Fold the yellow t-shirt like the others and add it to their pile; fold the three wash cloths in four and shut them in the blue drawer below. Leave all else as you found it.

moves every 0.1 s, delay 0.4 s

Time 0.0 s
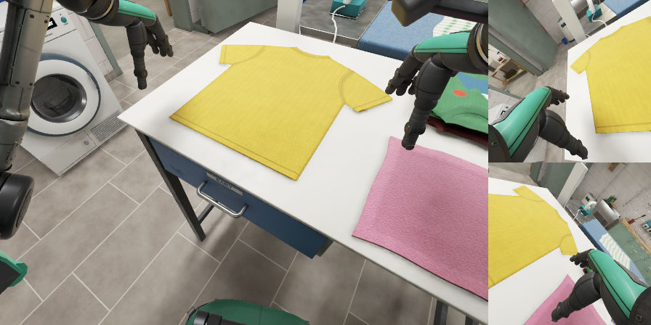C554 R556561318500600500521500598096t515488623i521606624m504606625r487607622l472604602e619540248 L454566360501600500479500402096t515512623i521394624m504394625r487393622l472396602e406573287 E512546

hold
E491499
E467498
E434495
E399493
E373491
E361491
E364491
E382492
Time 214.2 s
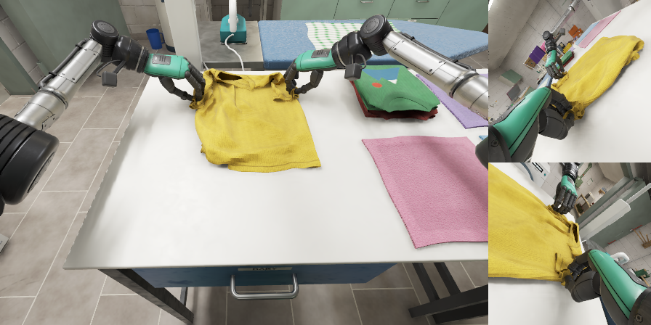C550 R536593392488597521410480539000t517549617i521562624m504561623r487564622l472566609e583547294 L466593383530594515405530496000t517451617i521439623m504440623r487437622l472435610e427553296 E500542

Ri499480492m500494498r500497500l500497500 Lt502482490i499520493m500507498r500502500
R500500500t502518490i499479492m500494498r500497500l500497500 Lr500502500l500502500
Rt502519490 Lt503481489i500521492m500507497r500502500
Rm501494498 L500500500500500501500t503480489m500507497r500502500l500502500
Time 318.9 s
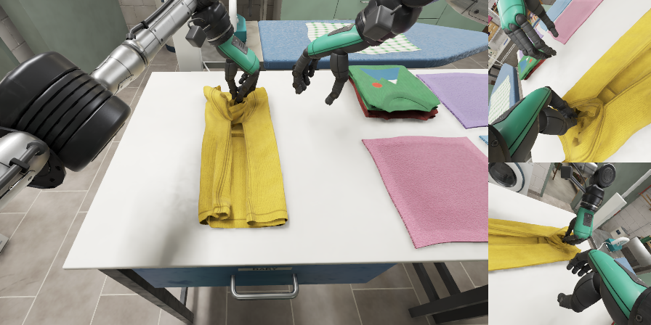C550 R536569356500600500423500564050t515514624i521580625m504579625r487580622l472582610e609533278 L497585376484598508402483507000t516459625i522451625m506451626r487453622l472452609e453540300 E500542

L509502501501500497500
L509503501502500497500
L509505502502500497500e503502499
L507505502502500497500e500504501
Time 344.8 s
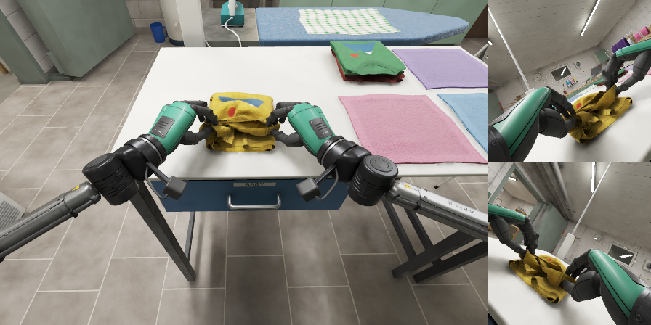C550 R516586346453566559475426562007t516538623i521559625m504560625r487559621l472561609e614568254 L482586346546566560475574438006t515461623i521441625m504440625r487441622l473439609e388577247 E500542

R501502490491500497500i500501500r500502500l500502500 L500501490492500504500m500499500
R501502490492500496500i500501500m500501500 L500502489491500504500m500499500r500499500l500499500
R500502490492500496500t500499500i500501500m500501500 L500502490491500503500t500501500i500499500m500499500r500499500
R500501490492500497500i500501500 L500501490493500503500l500499500
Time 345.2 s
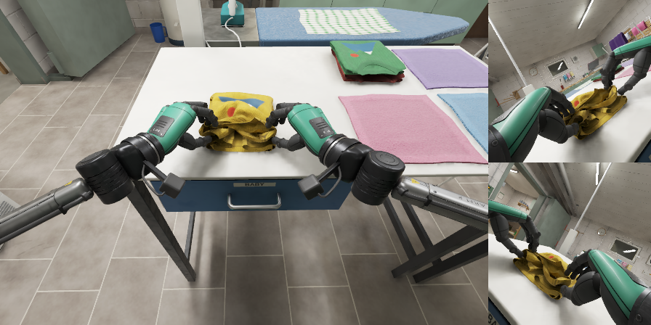C550 R516586343456571554473432568020t515529624i521565626m504565625r487565621l472567609e616564256 L482586343544572554473568432021t515471624i521435625m504435625r487435622l473433609e385572249 E500542

R500501489493499498500 L499501490494501503500
R501500490495499498500 L499500490495501502500
R501499490496500498500 L499500490495500502500
R501498491496500498500 L500498491496500501500
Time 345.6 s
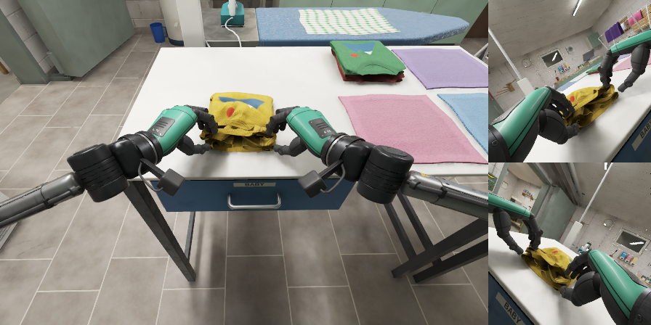C550 R516587339459579545470441575023t515528624i521566625m504566625r487567621l472569609e617559257 L481587339540580545470558424023t515472624i521434625m504434625r487434622l473432609e383566252 E500542

R501498492496500498500 L500497492496500501500
R501498493 L499498493497500501500
R501497494498500499500 L498497494498500501500
R502494495 L498494495e496491499
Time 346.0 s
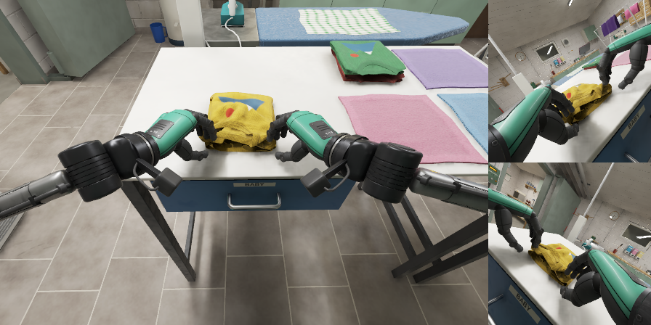C550 R516587334462584538468449580024t515528624i521566626m504566625r487567621l472569609e619555257 L481588334537585538468550420024t515473624i521434625m504434625r487433622l473431609e381563252 E500542

R503491496 L497490496
R504486497 L496486497
R505483497 L495483497
R505481498 L495481497
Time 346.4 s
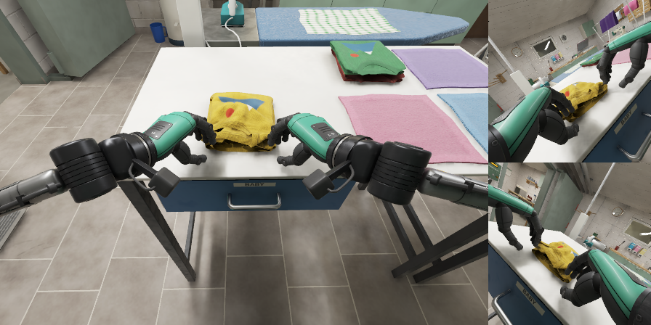C550 R517587331463586535467453582024t515528624i521566626m504566625r487567621l472569609e619554256 L481587331536586535467547418024t515473624i521434625m504434625r487433622l473431609e381561251 E500542

R505481498 L495481498
R504485499 L497485498
R503490499 L497489499
R501495499
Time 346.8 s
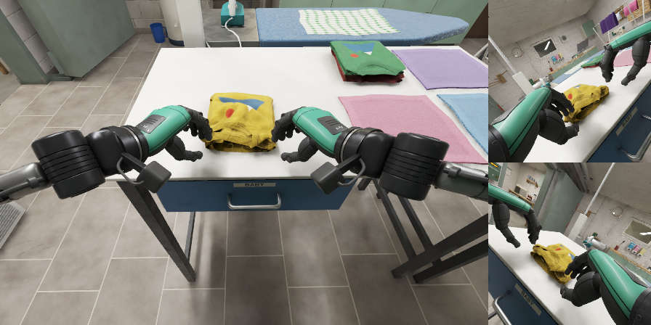C550 R519582330464586535467453582024t515528624i521566626m504566625r487567621l472569609e621551255 L479582330536586535467547418024t515473624i521434625m504434625r487433622l473431609e379557251 E500542

hold
R500499500
hold
hold
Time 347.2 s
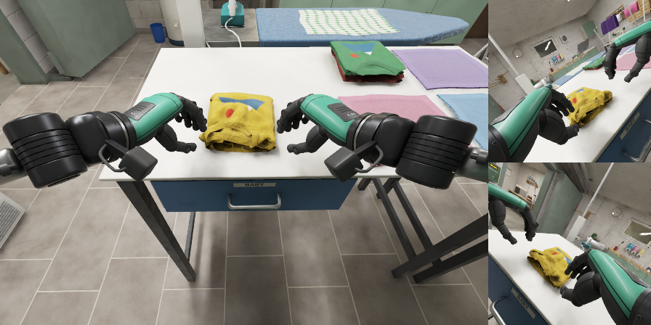C550 R520576330464586535467453582024t515528624i521566626m504566625r487567621l472569609e622548254 L477576329536586535467547418024t515473624i521434625m504434625r487433622l473431609e377553250 E500542

hold
R499499504499500500500t500497500i500503500m500503500r500503500l500503500 L501499504499500501500t500503500i500497500m500497500r500497500l500497500
R497499509498500499500i500502500e497499510 L502499509498500501500t500504500m500496500
R496499517497500498500t500495500i500505500m500505500r500505500l500505500 L503499517496500502500t500505500i500495500m500495500r500495500l500495500
R495499524495501497500t500498500i500502500m500502500r500502500l500502500 L503498524495499503500t500503500i500497500m500497500r500497500l500497500
R493499530493501496500t500495500i500505500m500505500r500504500l500504500 L504497530494499504500t500504500i500496500m500496500r500496500l500496500
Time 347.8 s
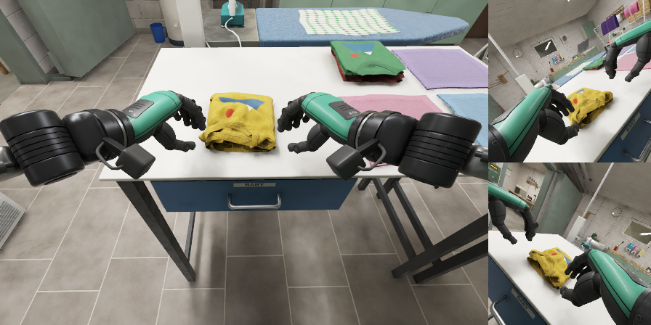C550 R520575330464586535467453582024t515527624i521566625m504566625r487567621l472569609e622548254 L477575329536586535467547418024t515473624i521434625m504434625r487433622l473431609e377553250 E500542

R492498534492500495500t500498500i500502500m500502500r500502500l500502500 L505498534492499504500
R492498536492500495500t500494500i500505500m500505500r500505500l500505500 L506498536491500504500t500505500i500495500m500495500r500495500l500495500
R492497536491501495500t500498500i500502500m500502500r500502500l500502500 L507497536491500504500t500503500i500497500m500498500r500497500l500497500
R491497535491501495500t500494500i500506500m500506500r500506500l500506500e475493532 L507497535491500505500t500505500i500495500m500495500r500495500l500495500e525495533
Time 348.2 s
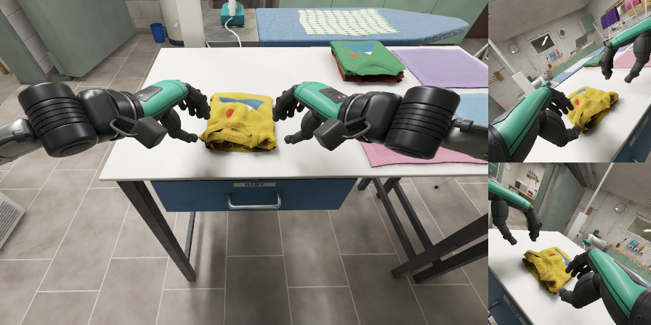C550 R519575337466589530466459585033t515523624i521571626m504571625r487571621l472573609e619548260 L478575337533590530466541415034t515478624i521429625m504428625r487428622l473426609e381556257 E500542

R491497533491500496500t500498500i500502500m500502500r500502500l500502500 L506497532491499505500t500503500i500498500m500498500r500498500l500498500
R493498528492500496500t501494500i500506500m500506500r500506500l501505500 L505497528492499504500t500505500i500495500m500495500r500495500l500495500
R494500523492500496500t501498500i500502500m500501500r500502500l500501500 L506499523492500503500t500502500i500498500m500498500r500498500l500498500
R494503518493500496500t500495500i500504500m500504500r500504500l500504500 L506504518493500503500t500504500i500496500m500496500r500496500l500496500
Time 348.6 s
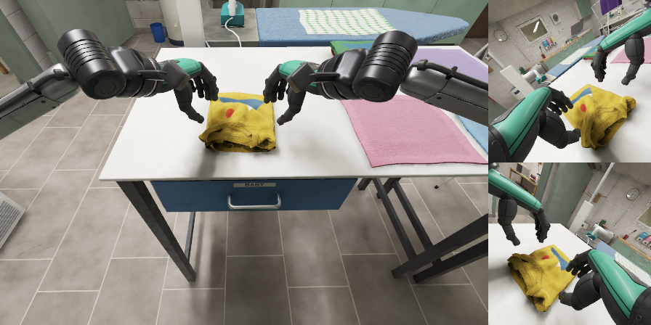C550 R515574351473595518464473589042t515519624i521575626m504575625r487576621l472578609e610548274 L481574351527595518464527411043t515482624i521424625m504424625r487423622l473421609e390558270 E500542

R494508514493501497500t500498500i500501500m500502500r500502500l500502500 L505509514493500504500t500502500i500498500m500498500r500498500l500498500
R496513510494501497500t500496500i500503500m500504500r500503500l500504500 L504514510494500503500t500503500i500497500m500497500r500497500l500497500
R497516507495500498500 L503515507495499502500
R499516504497500499500 L501516504497499501500
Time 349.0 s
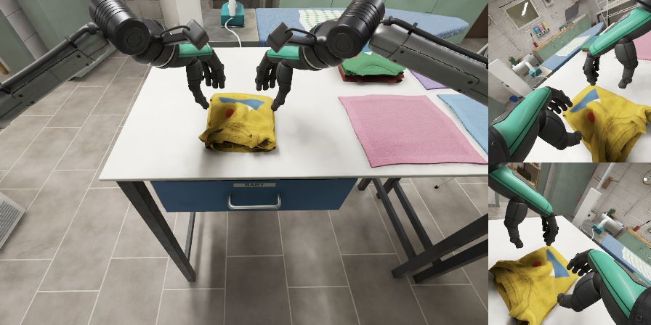C550 R512574362479598505462487592051t515514624i521580626m504580625r487581621l472582609e600546285 L483574362522598505463513408052t515486624i521420625m504419625r487419622l472417609e400555282 E500542

R500514501 L500514501
R500513499 L500513500
R500513499 L500513499
R500513500 L500513500
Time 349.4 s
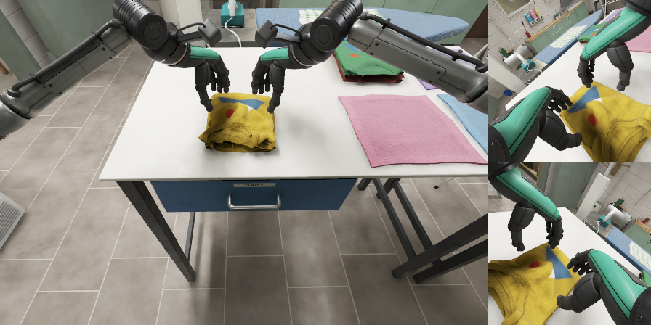C550 R511581366482598496462497593059t515510625i521583626m504584625r487584621l472587609e592547289 L485581366518598497463504407058t515490624i521416625m504416625r487416622l472413609e407555287 E500542

R501512500 L499512500
R500510500 L500511500
R500509500 L500509499
R500507500 L500506500
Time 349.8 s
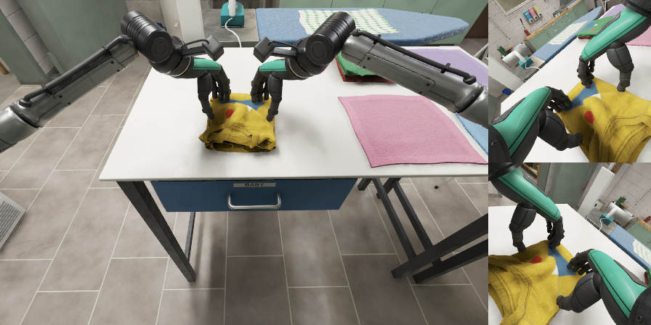C550 R511586366482598497462496593059t515510624i521583626m504584625r487584621l472587609e593548289 L485586366518598497463504407058t515490624i521416625m504416625r487416622l472413609e407557286 E500542

R500505500 L499504500
Lt501501500
L500501500
hold
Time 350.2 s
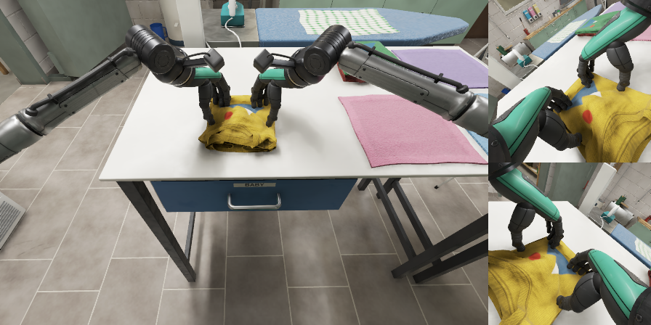C550 R511590366482598497463496593059t515510624i521583626m504584625r487584621l472587609e592550289 L485590366518598497463504407058t515490624i521416625m504416625r487416622l472413609e407559285 E500542

Lt500501501
Rr500501500
hold
Rt500501500m501499501
hold
Rr501500501 B499500500
Li500502501m500501500r500504500l500504500 B497500500
Lt500495499i499505500m500502499r500506500l500507500 B496500500
Rm500500499 Lt500490499i499507500m500503500 B494500500
Rm499500499 Li500506499m500504500r500505500l500504500 B493500500
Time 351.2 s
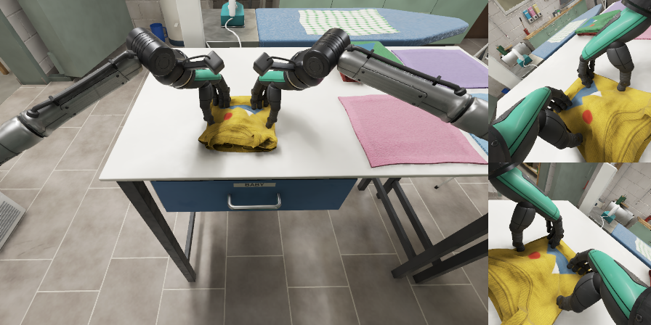C550 R511591366482598497462496593059t515510624i521583626m504584626r487585621l472587609e592551289 L485591366518598497463504407059t515490625i521416625m504416625r487416622l472413609e407559285 E500542

Rt500499500r499500499 Li500505500m500505500r500506500l500505500 B492500500
Lt500498500m500505500r500506500l500506500 B492500500
R500500499 Li500503500m500504500r500506500l500505500 B491500500
Rt500498500 Lm500503500r500505500l500504500 B490500500
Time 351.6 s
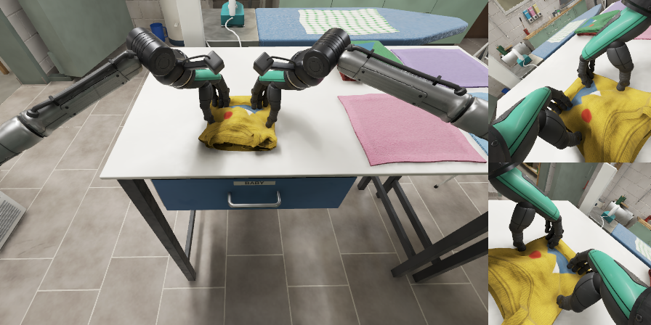C550 R511591366482598497463496593058t515511624i521584626m505584626r488585622l472587609e592551289 L485591366518598497463504407052t515486624i521421625m504418625r487421622l472420609e407559285 E500542

Lm500503500 B489500500
Rm500499500r500499500 L500500499i500501500r500503500l500502500 B489500500
Ll500502500 B489500500
Li500501500 B489500501
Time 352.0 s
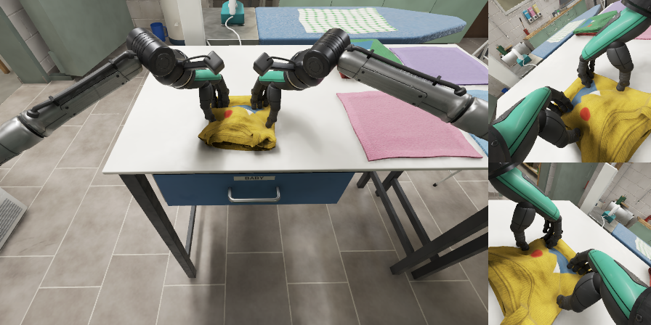C550 R511591366482598497462496593058t515511624i521584626m504584625r487585621l472587609e592551289 L485591366518598497463504407042t515481624i521426625m504423625r487427622l472426609e407559285 E500542

Lm500501500r500501500 B489500501
Li500501500l500501500 B490500500
Lm500502500 B491500500
Lr500501500 B492500500
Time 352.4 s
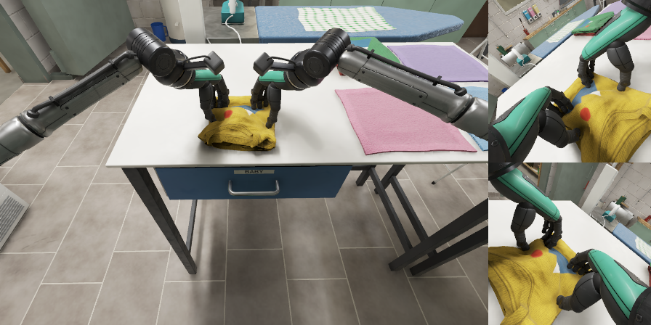C550 R511591366482598497462496593059t515510624i521584626m504584625r487584621l472587609e592551289 L485591366518598497463504407040t515481624i521427625m504425625r487431622l472429609e407559285 E500542

Rt499498500 B493500500
Li500501500 B494500500
Ll500501500 B495500500
Rm501499501
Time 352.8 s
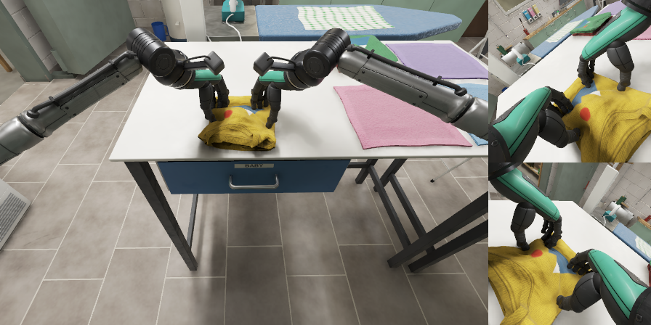C550 R511591366482598497462496593059t515510624i521584626m504584625r487584621l472587609e592551289 L485591366518598497463504407039t515481624i521428625m504426625r487432622l472430609e407559285 E500542

Lr500501500 B498500500
Rt500499499 B495500500
Lm500501500 B484500500
B471500500
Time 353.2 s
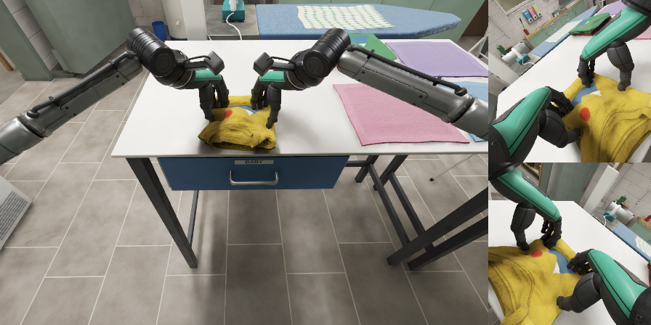C550 R511591366482598497462496593060t515509624i521584626m504584625r487584621l472587609e592551289 L485591366518598497463504407038t515481624i521428625m504427625r487433622l472431609e407559285 E500542

Rt500499500m500500499 B464500501
Rt500500501 B470500501
B485500500
Li500501500
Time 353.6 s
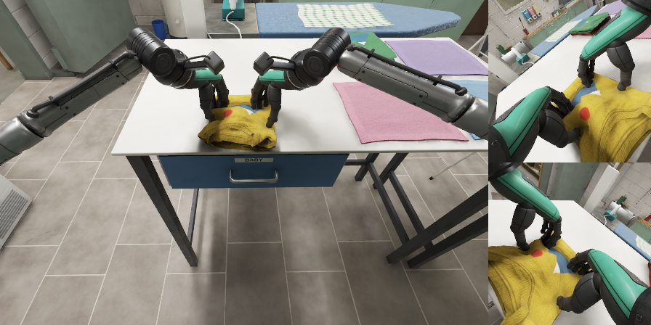C550 R511591366482598497463496593059t515509624i521584626m505584626r487584621l472587609e592551287 L485591366518598497463503407038t515480624i521428625m504427625r487433622l472431610e407559284 E500542

hold
hold
Rt500501500m499501501r500501500 Lt500499500l501501500
hold
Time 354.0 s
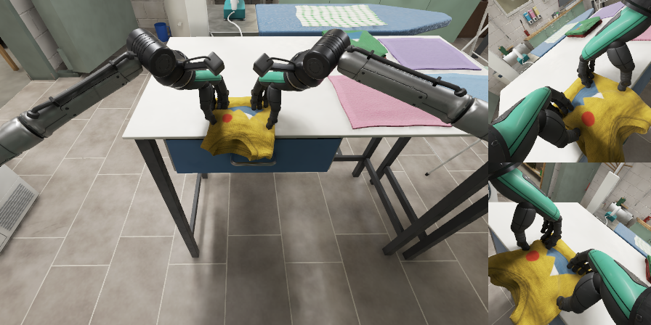C549 R511590367482598498462495593060t515509624i521584626m505584625r487584621l472587609e593551292 L485590367518598498463505407037t515480624i521429625m504428625r487434622l472431610e407560288 E500542

Rt500501500
hold
Lm500501500
hold
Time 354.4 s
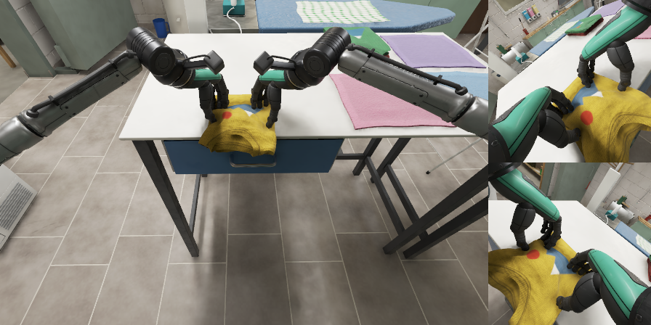C550 R511591366482598497463496593059t515509625i521584626m504584625r487584621l472587609e592551288 L485591366518598497463504407037t515481624i521430625m504428625r487434622l472431610e407559285 E500542

Lr500501500
R500500500
Rm500500499
hold
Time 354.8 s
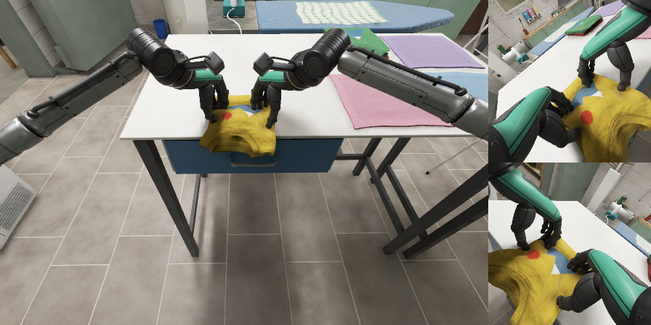C550 R511591366482598497462496593059t515510624i521584626m504584626r487585621l472587609e592551288 L485591366518598497463504407036t515480624i521430625m504428625r487434622l473432609e407559285 E500542

hold
hold
hold
hold
hold
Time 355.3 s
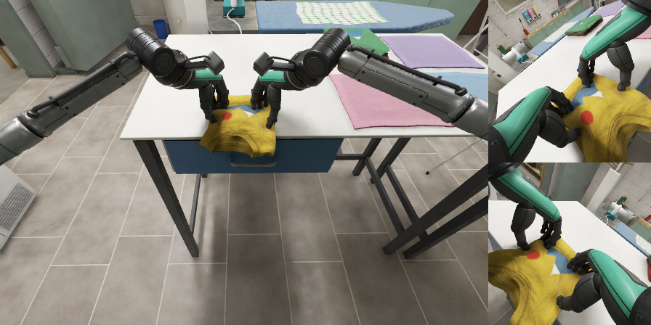C550 R511591366482598497462496593059t515510624i521584626m504584625r487585621l472587609e592551289 L485591366518598497463504407036t515480624i521430625m504429625r487435622l473432609e407559285 E500542

Rm500500501
hold
L500497500i500499500m500499500r500498500l500499500
L500493500501500500500r500495500l500496500
L500487499502500499500t500505500i500492500m500493500r500489500l500488500
L499482499503500499500t500500501i500496500m500496500r500493500l500490500
L499480498504501499500t500505500i500494500m500494500r500491500l500491499
Rm501500500 L499481498504501499500t500501500i500499500m500499500r500497500l500496500
L499485497504500498500t500506500i500494500m500495500r500493500l500495500
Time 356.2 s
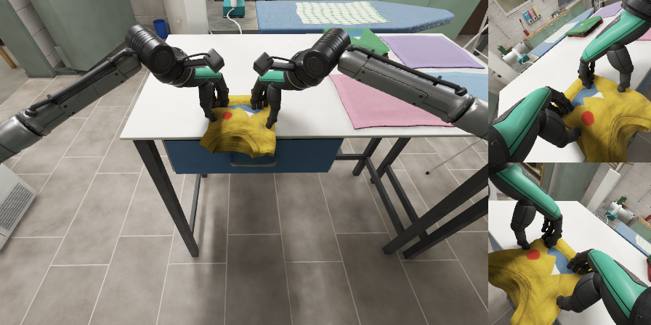C550 R511591366482598497462496593059t515510624i521584626m504584626r487585621l472587609e592551289 L485589366518598498463505407037t515480624i521428625m504428625r487431622l473429610e407559285 E500542

L499489495505500498500t500501500i500499500m500499500r500499500l500495500
Rt500501500 L499491490507500497500t500505500i500495500m500495500r500495500
Rt500501499m500500499 L499491487508500496500t500501500i500499500m500499500r500499500l500496500
Rm499500499 L498492484509500496500t500506500i500494500m500494500r500494500
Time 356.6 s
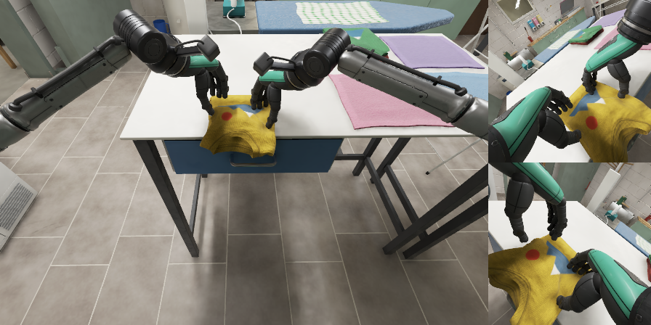C550 R511591366482598497462496593059t515510624i521584626m505584626r487585621l472587609e592551289 L484581365520598504463511408049t515485625i521421625m504421625r487421622l473417609e404557284 E500542

L498493483511500495500t500502500i500499500m500499500r500499500l501500500
L499494481512500495500t500506500i500495500m500495500r500494500l500498499
Rm500500501 L499495479511500495500t500502500i500499500m500499500r500499500
L499496479511500495500t500506500i500494500m500494500r500494500l499495499
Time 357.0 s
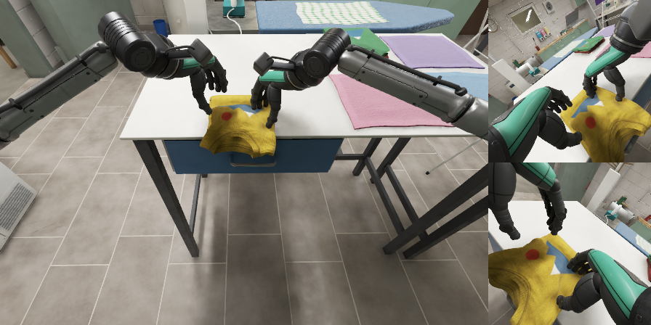C550 R511591366482598497462496593058t515510624i521584626m505584625r487585621l472587609e593551289 L484578362524596513463521409055t515488625i521418625m504418625r487418622l472412609e400558281 E500542

Rt500500501 L499497480511501495500t500503500i500498500m500499500r500499500l500501501
L499498482511501495500t500506500i500494500m500494500r500494500l500498499
L499499484510500495500t500503500i500497500m500498500r500498499l500499500
L500502485510500496500t500506500i500494500m500493500r500493499l500494498
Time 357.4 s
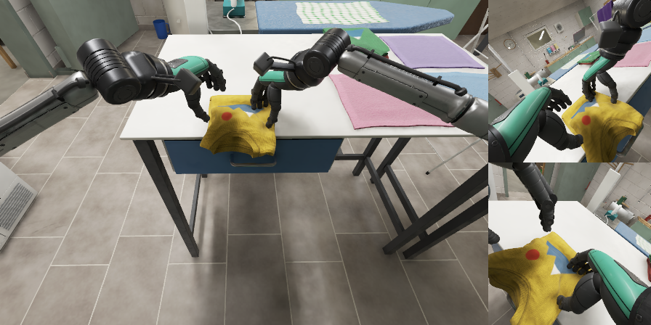C550 R511591366482598497462496593059t515510624i521584626m504584625r487585621l472587609e593551289 L484575354531591528466538414064t515493625i521414625m504414625r487413622l472410608e393561272 E500542

L500505487509501496500t500503500i500498500m500498500r500498500l500498499
L500509488509501496500t500506500i500494500m500493500r500493500l500495498
L500513489509500496500t500502500i500498500m500498500r500498500l500497499e497512480
L501517489509500496500t500506500i500494500m500493500r500494500l500493497
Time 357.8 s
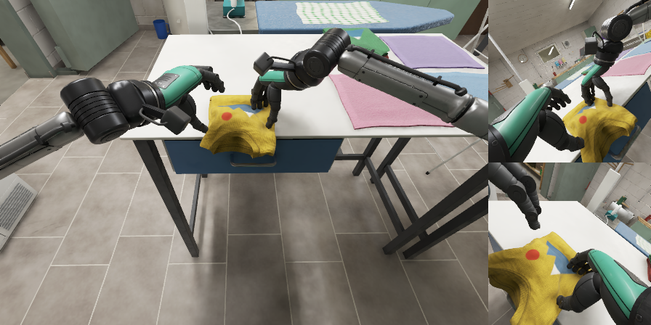C550 R511591366482598497462496593059t515510624i521584626m504584626r487585621l472587609e593551289 L483574347537583542469554422075t515498625i521408625m504409625r487408622l472407608e387564263 E500542

L501519490509501496500t500502500i500498500m500498500r500498500l500497499
L501520491509501496500t500504499i500495500m500495500r500495500l500496498
L501520492508500496500i500498500
L501519494507500497500t500504499i500497499m500496500r501496500l500497498
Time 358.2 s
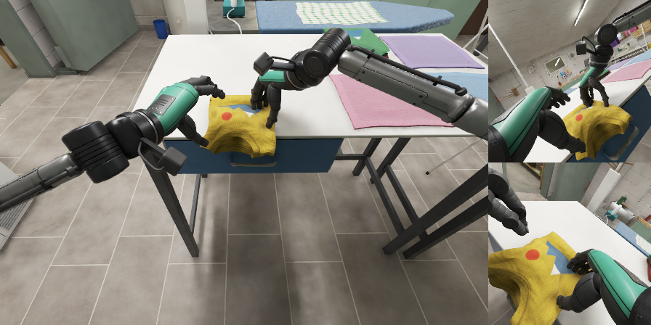C550 R511591366482598497462496593059t515510624i521584626m504584626r487585621l472587609e593551289 L484578343542574552472565430086t515504625i521403625m504403625r487403622l472403606e385568255 E500542

L501517496506500498500t500501500i500501500m500499500r501499500l500499500
Rm500500499 L500515498505500498500t501502500i500498500m500498500r500498500l500498499
L500515501503500499500t501499500i500499500m500500499r500501500l500499499
L500514503503500499500t500501500i500498500m500498500r500498500l500498499
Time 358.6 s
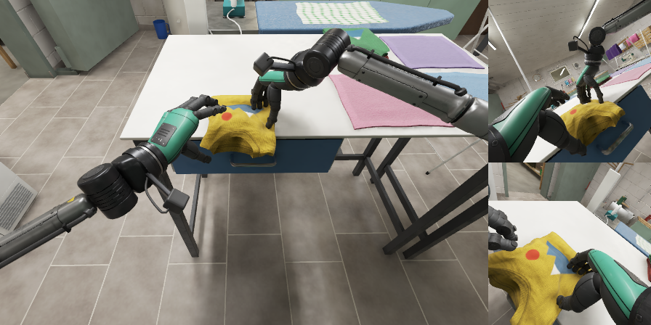C550 R511591366482598497462496593059t515510624i521584626m504584626r487585621l472587609e593551289 L484585339547565560475575438096t515508624i521397625m504398625r487397622l472398604e388577245 E500542

Rt500499500 L501513505503500499500t499500500i500501500m501500500r500501500l499500500
Rm500500501 L501513505503500499500t500502499i500498499m500498500r500498500l500499499
L501511505502500499500t500499500i500501500m500501500r500501500l500501501
L500509505t500502499i500498499m500498500r500498500l500499499
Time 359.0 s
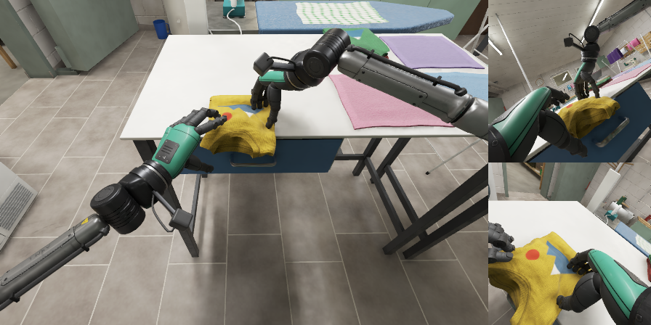C550 R511591366482598497462496593059t515510624i521584626m504584625r487585621l472587609e592551289 L484591339548560564477579443096t515510624i521397625m504396625r488396622l472398603e393586237 E500542

L500506504501500499500t500502500i500498500l500499499
Ll500499499
L500501500l500499500
hold
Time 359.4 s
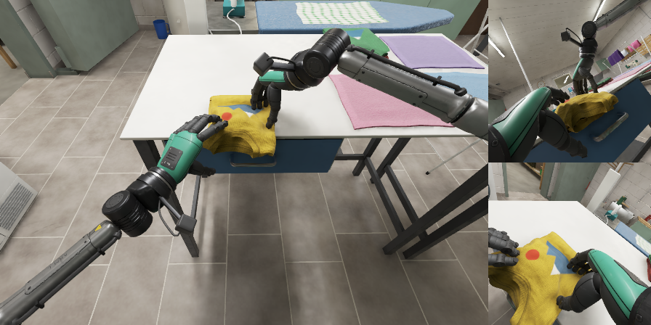C550 R511591366482598497462496593059t515509624i521584626m504584625r487585621l472587609e592551289 L485596341549557566478581446096t515510623i521396625m504395625r488395622l472397603e400592233 E500542

L500500500
Rt501500500
hold
hold
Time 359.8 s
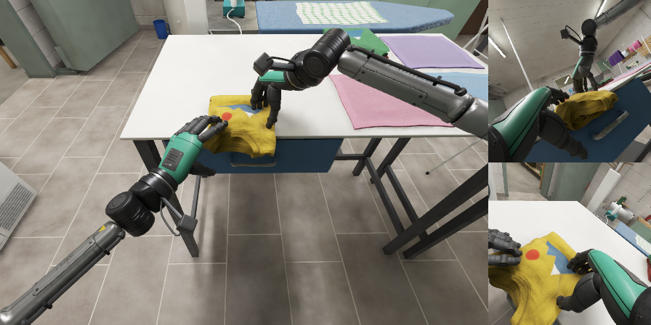C550 R511591366482598497462496593059t515509624i521584626m504584625r487585621l472587609e592551289 L485597342550556566479582447096t515512623i521394624m504394625r488393622l472395602e402594232 E500542

hold
hold
hold
Rt500500499
hold
Rm500500499
hold
Rt499500501
hold
hold
Rm500500501
Rt500501500
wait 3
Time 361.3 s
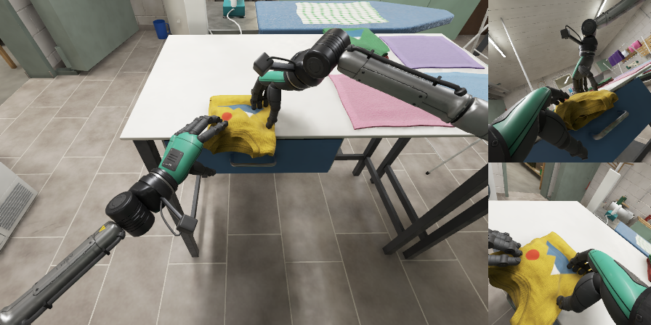C550 R511591366482598497463496593059t515510625i521584626m504584625r487585621l472587609e592551289 L485597342550556566479582447096t515512623i521394624m504394625r488393622l472396602e402594232 E500542

hold
hold
hold
hold
hold
hold
hold
Rt501500500
hold
hold
hold
hold
hold
Rt500499500
hold
hold
hold
hold
Rt499500500
hold
Rm500500499
hold
hold
hold
Rm500500501
hold
hold
Rt500500499
hold
hold
hold
Rt501501501
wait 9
Rt500499500
hold
hold
hold
hold
hold
Rt499500500
hold
hold
hold
hold
hold
hold
hold
Rt501500500
hold
L500499501501500500500
L500499503
L500498506502500499500
L500498508503500499500
